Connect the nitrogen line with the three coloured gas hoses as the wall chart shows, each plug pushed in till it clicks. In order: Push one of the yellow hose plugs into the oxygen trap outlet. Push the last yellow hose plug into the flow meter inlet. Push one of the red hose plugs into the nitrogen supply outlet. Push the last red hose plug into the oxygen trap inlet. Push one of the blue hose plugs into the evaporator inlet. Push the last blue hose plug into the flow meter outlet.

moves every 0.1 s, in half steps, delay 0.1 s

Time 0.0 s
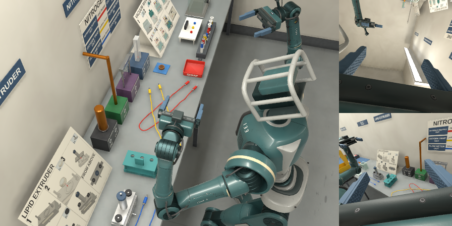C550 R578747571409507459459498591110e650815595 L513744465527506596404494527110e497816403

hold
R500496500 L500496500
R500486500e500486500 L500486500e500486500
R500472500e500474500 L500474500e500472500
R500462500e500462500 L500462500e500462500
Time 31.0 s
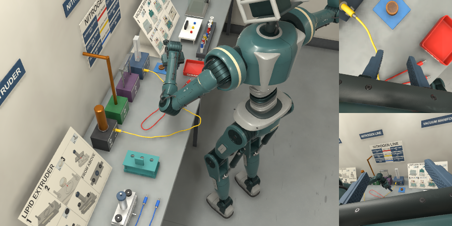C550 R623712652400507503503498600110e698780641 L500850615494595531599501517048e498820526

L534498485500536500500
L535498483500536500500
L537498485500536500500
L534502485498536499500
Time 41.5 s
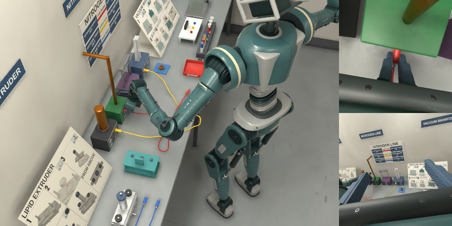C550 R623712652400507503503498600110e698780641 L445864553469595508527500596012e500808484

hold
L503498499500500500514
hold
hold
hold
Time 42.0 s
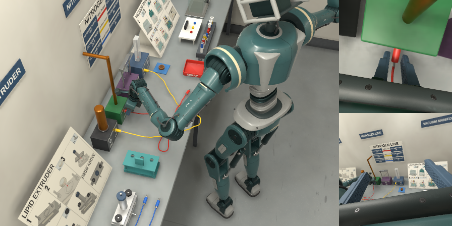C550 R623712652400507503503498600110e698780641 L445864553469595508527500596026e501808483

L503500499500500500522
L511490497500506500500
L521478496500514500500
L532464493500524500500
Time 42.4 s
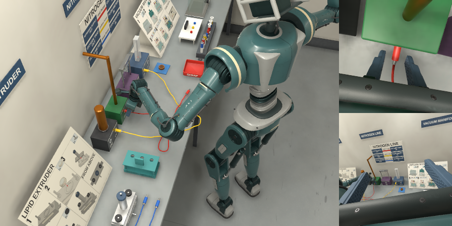C550 R623712652400507503503498600110e698780641 L447862552470595509530500595048e501806481

L544456491500530500500
L552458498500534500500
L554464506500536500500
L554476518500538500500
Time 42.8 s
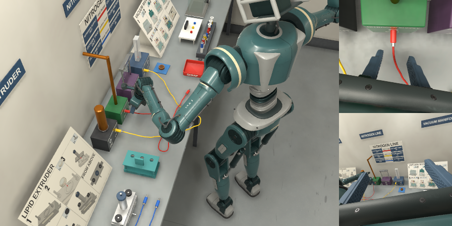C550 R623712652400507503503498600110e698780641 L459852552473595517555500584048e502798472

L556488528500538500500
L556494535500536500500
L558498539500536500500
L558498539500536500500
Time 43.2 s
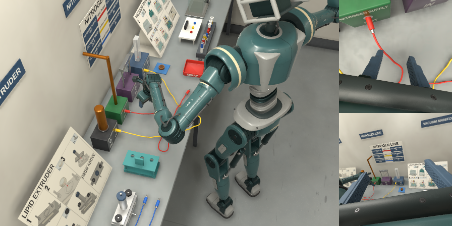C550 R623712652400507503503498600110e698780641 L470851558478595523574501568048e500796473

L558498536500536500500
L558498536501536498500
L558498539501538498500
L558498539500538500500
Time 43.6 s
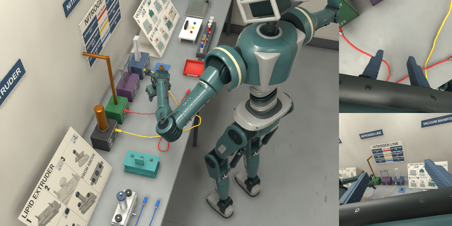C550 R623712652400507503503498600110e698780641 L483850566486595529590500544048e498797476

L559498537500536500500
L559498537500536500500
L559498537500536500500
L559498537501536498500
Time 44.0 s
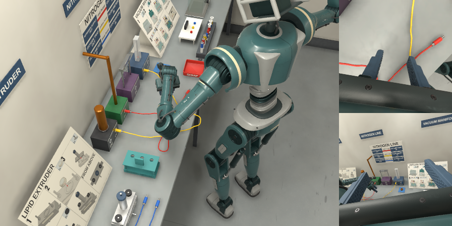C550 R623712652400507503503498600110e698780641 L496850575494595531599501517048e496804484

L559498537501536498500
L558500536500536500500
L554506534500538500500
L548516533500536500500
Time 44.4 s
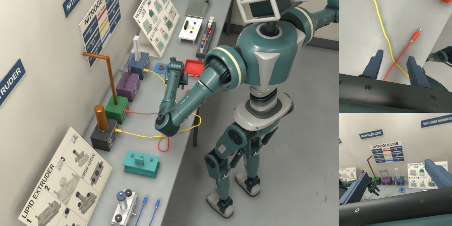C550 R623712652400507503503498600110e698780641 L509850583503595532599501489048e496811493

L541526529500536500500
L531536525501534498500
L522544522501532498500
L514540515500524500500
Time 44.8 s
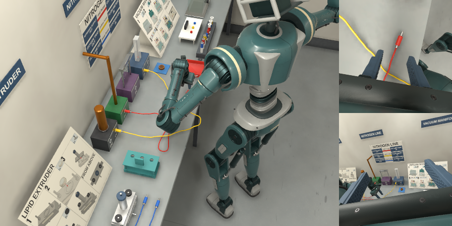C550 R623712652400507503503498600110e698780641 L517857589512595530593500462048e498815500

L508528510502514501500
L502514504502506501500
L500504500500502500500
L500500500
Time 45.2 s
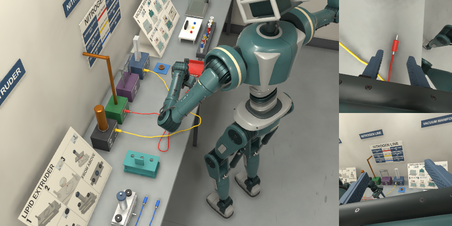C550 R623712652400507503503498600110e698780641 L518862591515595529588501453048e498816501

hold
L500502500500500500476
L501512503
L502526508
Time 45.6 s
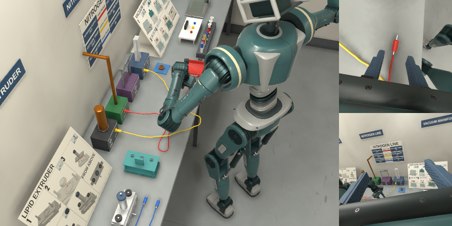C550 R623712652400507503503498600110e698780641 L518863591515595529588500453035e498817502

L503538511
L505542512
L504536509
L502526508
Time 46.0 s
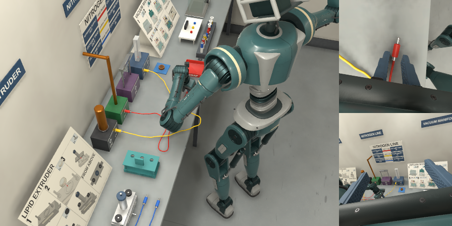C550 R623712652400507503503498600110e698780641 L519871594515595529588500453024e501820503

L503522506
L503518506
L502512504
hold
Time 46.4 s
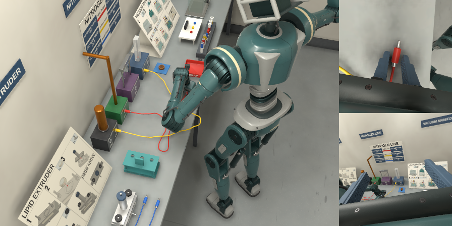C550 R623712652400507503503498600110e698780641 L520875595515595528588500453024e502821505

L500502500500500500496
hold
L499502502500500500478
hold
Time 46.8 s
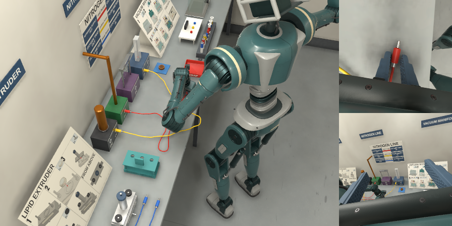C550 R623712652400507503503498600110e698780641 L520875595515595528588500453014e502821505

hold
hold
hold
hold
L498480499500496500500
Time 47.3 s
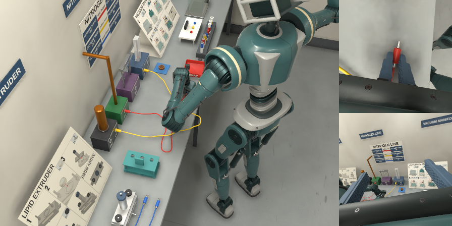C550 R623712652400507503503498600110e698780641 L520875595515595528588500453012e502821505

L498456499500488500500
L497428501500480500500
L495408497500474500500
L485406482500470500500e489488491
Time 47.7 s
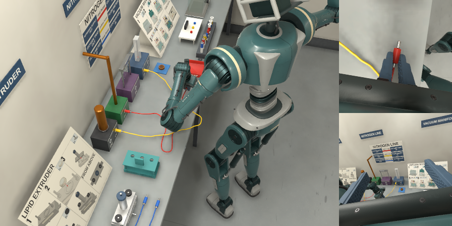C550 R623712652400507503503498600110e698780641 L519860595510595531594501466012e500819505

L474418466500466500500
L460442449498462499500
L451464434498462499500
L443484423500462500500
